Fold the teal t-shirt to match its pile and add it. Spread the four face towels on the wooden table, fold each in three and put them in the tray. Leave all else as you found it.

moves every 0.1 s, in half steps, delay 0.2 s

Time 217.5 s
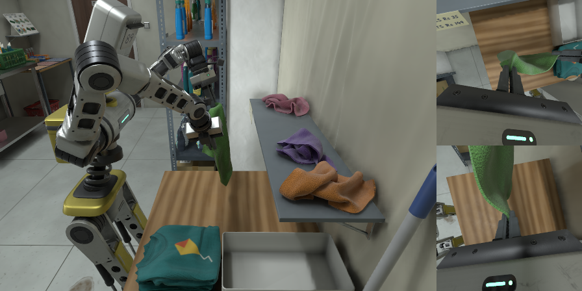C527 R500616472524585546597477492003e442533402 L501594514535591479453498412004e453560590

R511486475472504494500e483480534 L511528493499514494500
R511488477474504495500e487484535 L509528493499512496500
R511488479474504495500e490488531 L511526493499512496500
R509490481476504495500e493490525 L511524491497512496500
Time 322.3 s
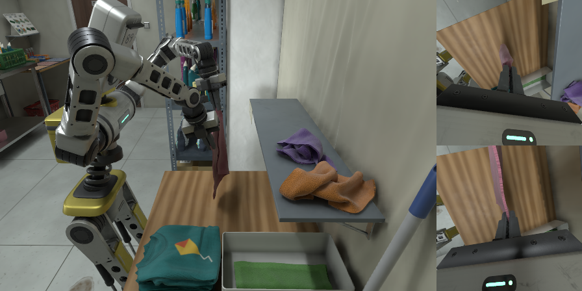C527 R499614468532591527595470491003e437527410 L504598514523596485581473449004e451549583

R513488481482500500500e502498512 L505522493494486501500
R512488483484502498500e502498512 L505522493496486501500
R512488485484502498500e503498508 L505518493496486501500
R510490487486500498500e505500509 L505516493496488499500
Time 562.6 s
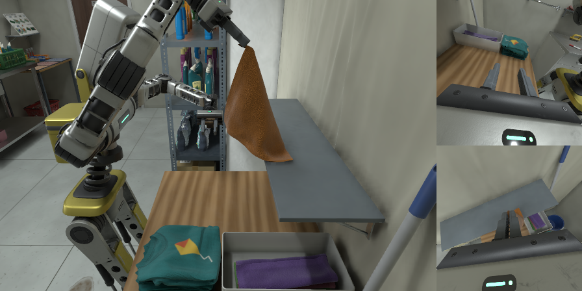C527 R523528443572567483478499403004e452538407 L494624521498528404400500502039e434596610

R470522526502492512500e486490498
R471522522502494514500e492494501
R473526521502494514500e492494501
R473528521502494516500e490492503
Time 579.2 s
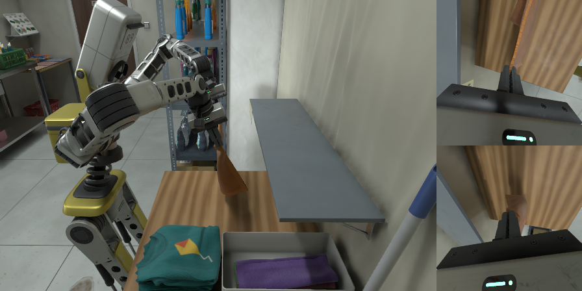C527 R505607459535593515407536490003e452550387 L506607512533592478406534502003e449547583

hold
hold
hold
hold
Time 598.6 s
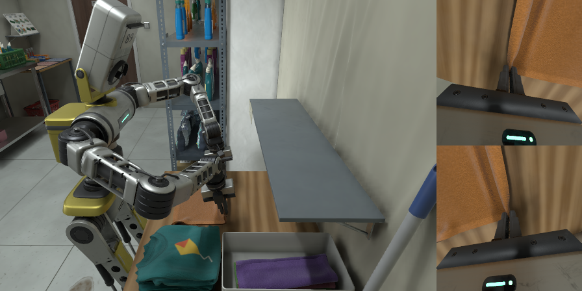C527 R508674457522597512598478499005e467605387 L509673513522597491402522501005e472589579

R476500499500500488500 L474498501502500486500
R476502499500498488500 L474502499502500486500
R476502499498498488500 L476504499502498488500
R478506499498500488500 L478506501502498488500
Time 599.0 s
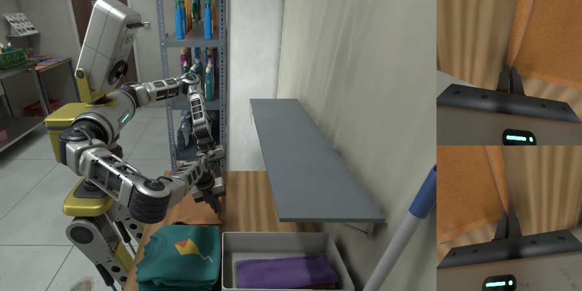C527 R503673457532594512595468499005e465605384 L503673513531595491405532500005e471589581

R480508499500500488500 L478508501502500488500
R480510499500500488500 L478510499502500488500
R482510498500500488500e496506497 L482510500502498488500
R484512498499500490500e496508497 L484512500501498490500
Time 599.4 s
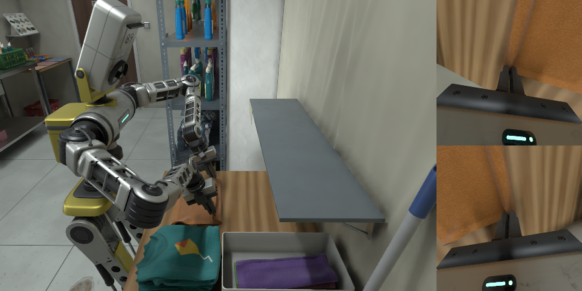C527 R498674457540591511591459501005e463607382 L498674513540591493408540500005e470592582

R486512500499500490500 L486514500501500490500
R488516500499500492500 L488514500501500490500
R492516501499498492500 L490516499499500492500
R494518499499498492500 L494518499499500494500
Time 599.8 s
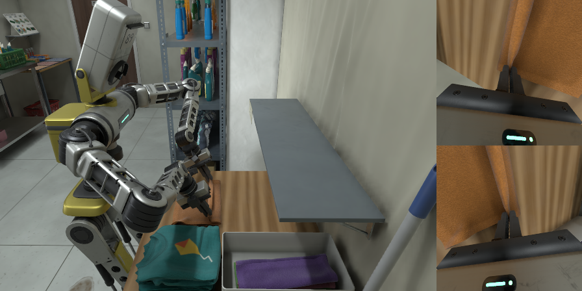C527 R495676457548587511588452501005e462610382 L494676513548588494412548499005e471596581

R496516499499500494500 L496516499501500494500
R498510500 L498510500
hold
hold
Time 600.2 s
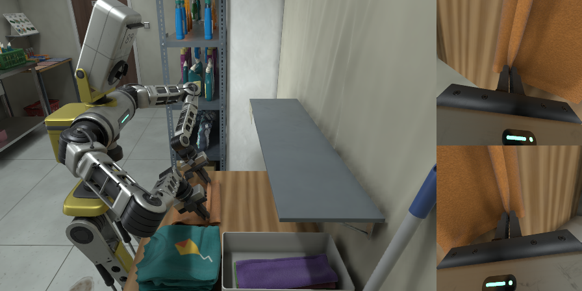C527 R493680457552585511585447502005e461613382 L493680513552585493415552499005e471600581

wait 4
R500500498
hold
hold
hold
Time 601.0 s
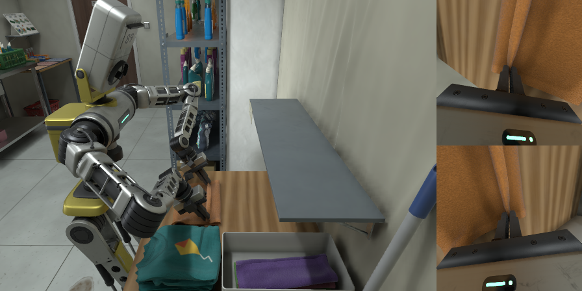C527 R493680457553584510585447502005e461614382 L493680513553585494415553499005e471601580

R502502500502500502511 L502502500499498504511
R500504500501500506500 L500504500499498506500
R496502499 L496502501499500504500e502490500
R488500500500500502500 L488500500
R480498501 L480498499
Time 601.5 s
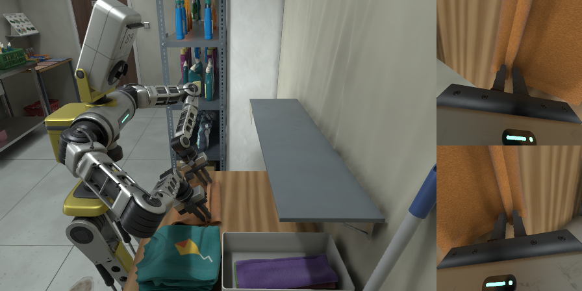C527 R493681457551585511586449501016e461613382 L493681513551586494414551498016e471600580

R474498501 L474498501
R472500500 L471498502
R472500500 L474498501
R478500501 L478500499
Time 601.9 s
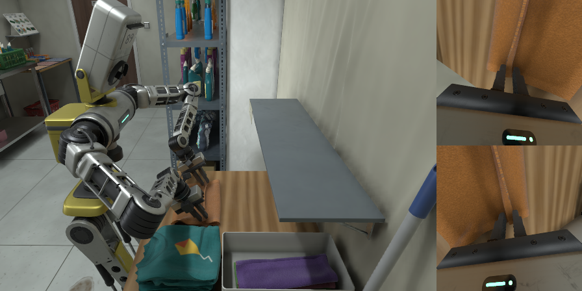C527 R489680457550586511586449501016e460614381 L489680513550586494413550499016e471600580

R486500500 L484500500
R492496499499500504500 L490496501499500504500
R494492499499500508503 L496492499499500508503
R496488501500500512500 L496488499500500512500
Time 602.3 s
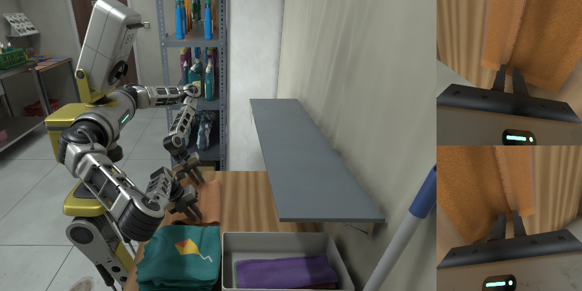C527 R485680457550586511586449501016e459615381 L484680513550586494413550499016e471602580

R494484501500500514500 L496486499500500514505
R492482501500500516500e508474497 L492484499500500516500
R490484501500500518504 L490482499500500518500
R488486500500500518500 L488484498498500518500
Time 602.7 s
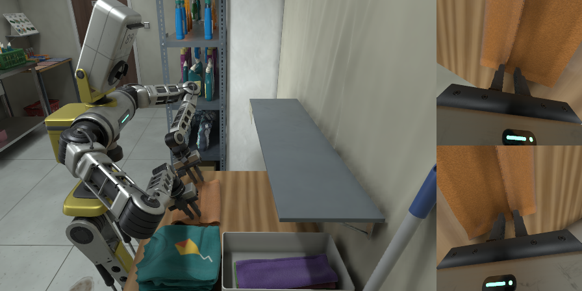C527 R483678457543590511590457501019e460613381 L483678513543590493410543499021e470598582

R488488498502500518503 L488488498498500518504
R488490498502500518500 L486490498500500518500
R486492500502498518500e498494498 L486492498500500518503e500480500
R484494502502498518500e502488500 L482494498497500520500
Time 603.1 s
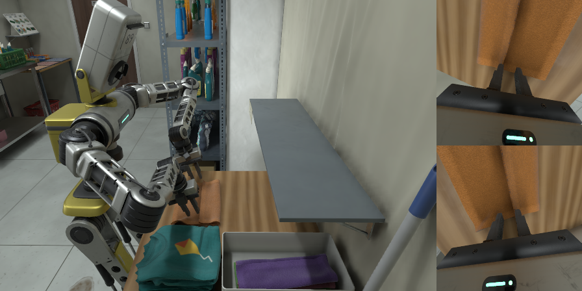C527 R481675457532594511595467501026e461608380 L481675513532594493405532498025e469594583

R482496502500498518505 L480494499497500520503
R480496499500498518500 L478496499498500518500
R480496499502500518500 L478496497498498518500
R480496499502500516500 L478496495498498516500
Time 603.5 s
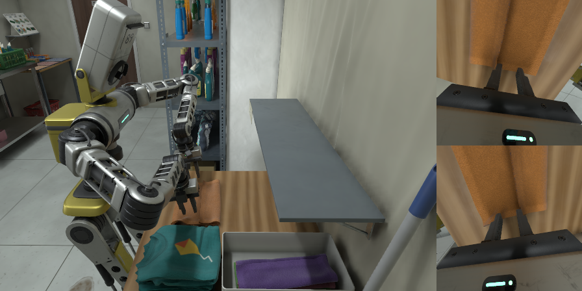C527 R477673457517598512598482502031e462606380 L476673513517598491401516498031e469590584

R480496499502498516503 L478498497498500514503
R484498500500498512500 L482500500498500512500
R490500499501500508500 L486500498499500510500
R494502499 L492500499499500506500
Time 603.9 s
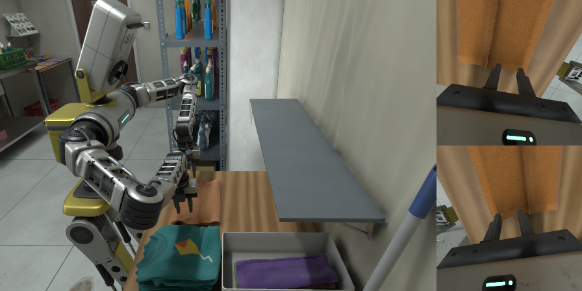C527 R473672457504599513600495503034e461605379 L472672512505599490400505497034e469590584

R498500500500500502500
hold
hold
R492506501 L492506499
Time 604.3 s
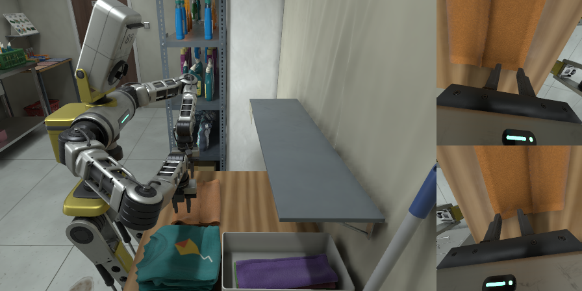C527 R471672457500599514600499503034e461605379 L470672512500599489400500497034e468590585

R484512500 L484512496
R478520501 L478520495
R476526501 L478526495
R482532502 L484532496
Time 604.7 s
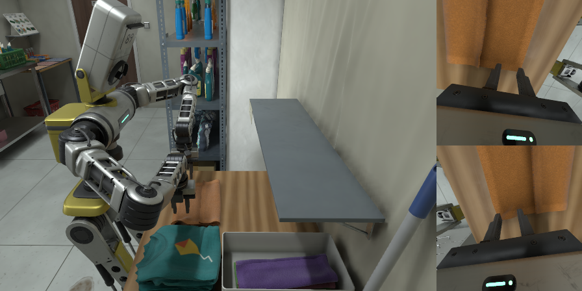C527 R470674457500599513600499503034e461606379 L468673512500599489400500497034e469591584

R492532501 L492532497
R498528500 L498528500
R498522500 L500520500e505504493
R500516500 L500516500e505502491
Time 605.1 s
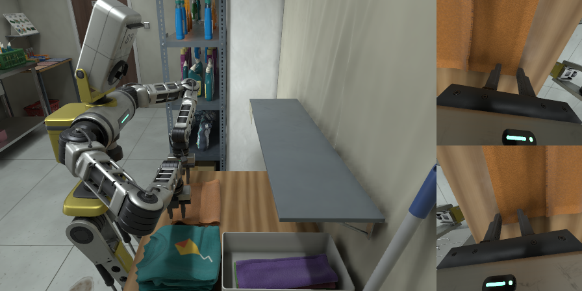C527 R466680457500599513600499503034e460610380 L465680511500599489400500497034e470596583

R500512500 L500512500e503504494
R500508500 L500508500e500506498
R500506500500500500495 L500504500500500500495e500504498
R502506500 L502504500e500502500
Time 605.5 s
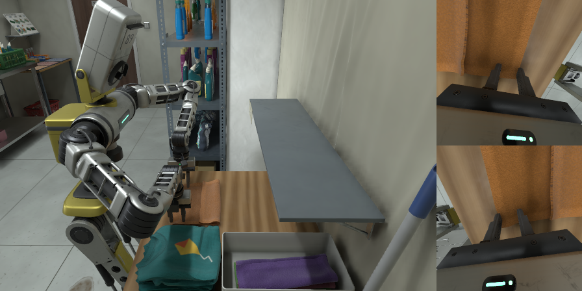C527 R466683457500599514600499503034e460612380 L465683511500599489400500497034e471597581

R504506499500500502496 L502504500500500502496e498506500
R504506499 L504504501e498506500
R504506499500500500496 L504504501500500500496e500502500
R506506499 L506504501
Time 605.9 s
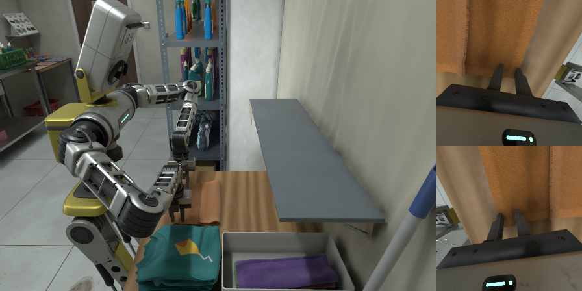C527 R466683457501599514600499503025e460612380 L465683511501599489400500497025e471598581

R506506499500500500496 L506504501500500500496
hold
R504506499500502502496 L506504501500500500495
R506506499 L508504501
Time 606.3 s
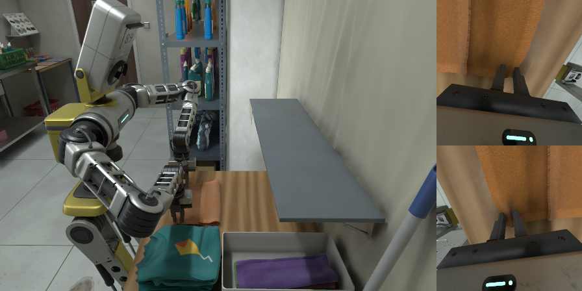C527 R467683457500599514600499504017e460612380 L466683511500599489400500497018e471598581

R506506499498500500493 L508504501500500500493
R508506499498500500494 L508504501500500500493
R508506499500500500500 L510504501
R508506499
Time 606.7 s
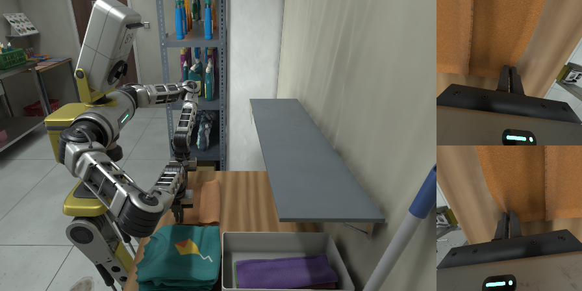C527 R468683457500599514600499503005e460612380 L467683511500599489400500497004e471597581

hold
hold
hold
R504496499500500502500 L504492501502498502500
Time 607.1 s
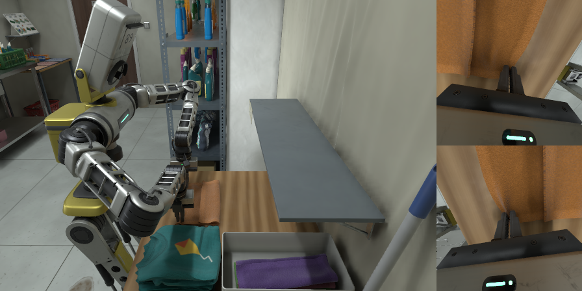C527 R468683458500599514600500503006e460611380 L467683511500599489400500497004e471597581

R506486499499500506500 L506482501501500504500
R508480499499500506500 L508478501501500506500
R510476499499500506500 L510478501501500506500
R512478500499500508500 L514480502501500508500
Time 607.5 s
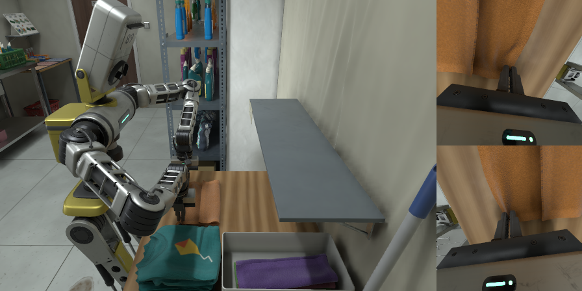C527 R469682457497599513600502503006e461611380 L468681511498599490400498497004e471596581

R516480500501502510500 L516480502501500508500
R518482502501502510500 L520480503501502508500
R518482502501500508500 L518482502501502508500
R512490502499500506500 L512490500501500506500
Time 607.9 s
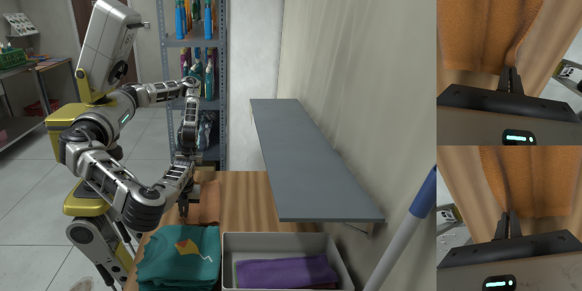C527 R472677457492599513600507503006e462608381 L471677511493599491400493497004e470593582

hold
R500500500500500500500
hold
hold
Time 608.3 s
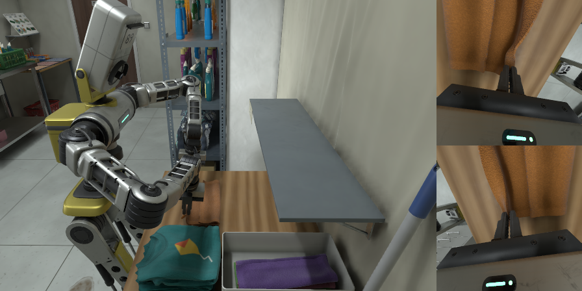C527 R474675458488598513599512502006e463607382 L473675511489599491401489497004e471592581

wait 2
R510494499499500506500 L512494502499500504500
R522488501499500510500 L522488503501500508500
R528486502501500510500 L528486504503500510500
R526488501500500512500 L528488502502502512500
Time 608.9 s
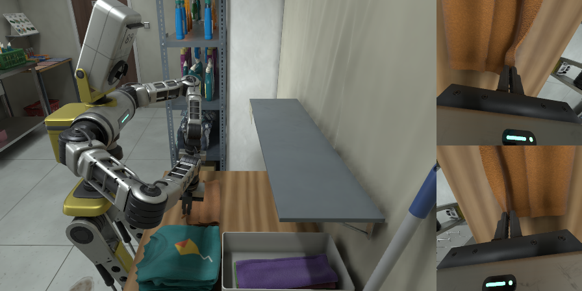C527 R474675458488598513599512503006e463607382 L473675511488599491401488498004e471591582

R528490502500500512500 L530490502500502512500
R530492502498500512500 L530494504501502510500
R530496500498500512500 L530496504503500510500
R530498500500502512500 L530498502502500512500e513498478
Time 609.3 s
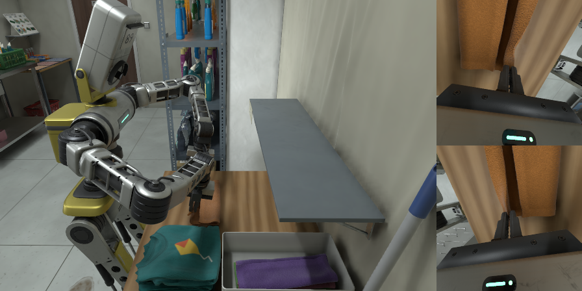C527 R481672458478597513598522502006e466606385 L480671512479598493402479498004e472591580

R528500502500502512500e515496522 L530500502502502512500e513500479
R528502502498500512500 L530502504503502510500
R528504502499500510500 L526504503501500510500
R524508499501500510500 L526508503501500510500
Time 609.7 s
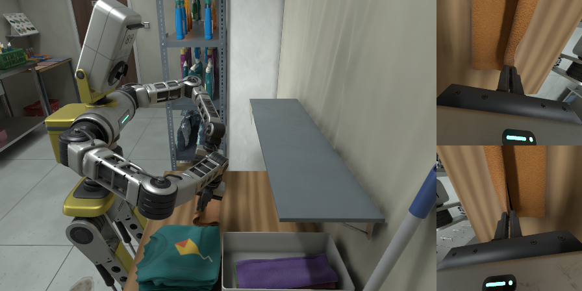C527 R487671458469594513595531502006e469606389 L487671512471595494404471499004e474591576

R522510499501500510500 L524510501503500508500
R522510501499500510500 L522510501503502508500
R520512501499500510500 L518512502501502508500
R516514502499500508500 L516516502501500508500
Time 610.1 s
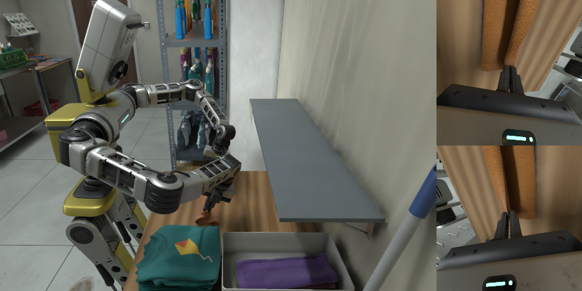C527 R493672458462591513592538502006e471607395 L493672513464593496407464498004e476594572

R512516502499502508500 L514516502501500506500
R510518499499502508500 L510518501501500506500
R506520499501500506500 L506520501501500506500
R504518501501500504500 L504518501501500504500
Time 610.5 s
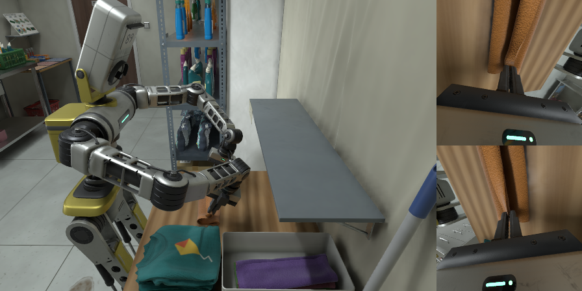C527 R497675459456589513589545501006e473609400 L496675513458591497409458499004e478597567

R502512500500500502500 L502512500502502502500
hold
L500500502500500500500
L500500500
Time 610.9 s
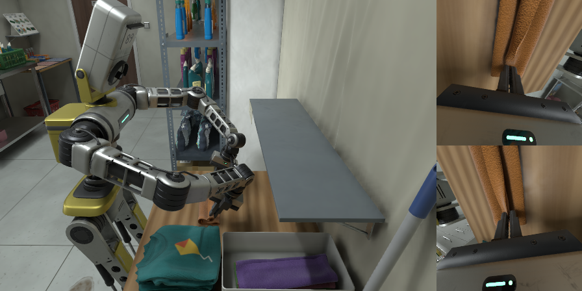C527 R498679459452587513588548501006e474612403 L497679513455589498411455499004e479600564

R500500500500500500511 L502500500500500500512
L504500501
L508500501
R504500501500500498500 L510500499500500498500
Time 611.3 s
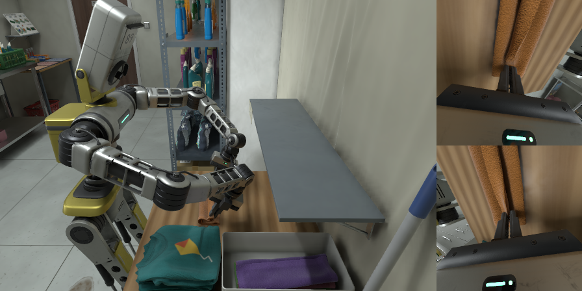C527 R498679459452587513588548501006e474612403 L497679513455589498411455499004e479600564

R510500499501500494500 L510502499501500494500
R516498500501500490500 L514500498500500488500
R520498501500500486500 L518500498500500484500
R522498501500500484500 L522500501500500484500
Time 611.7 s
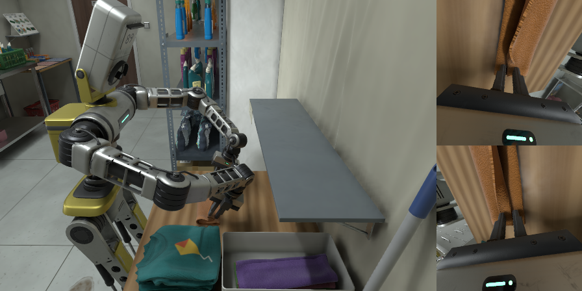C527 R498679459453587513588547501017e474611403 L499679513456590498410456499016e479600564

R524500499500500484500 L522500501500500484500
R524500499502500484500 L520500501500500484500
R522500501502500486500 L520500499502500484500
R518498500500500488500 L516500498502500486500
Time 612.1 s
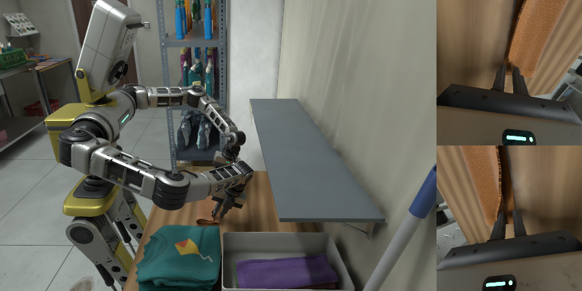C527 R503679458464592513593536501017e474610401 L504679513467595498405467499016e479598565

R512500500499500492500 L510500499499500490500
R506500499501500496500 L506502501
hold
hold
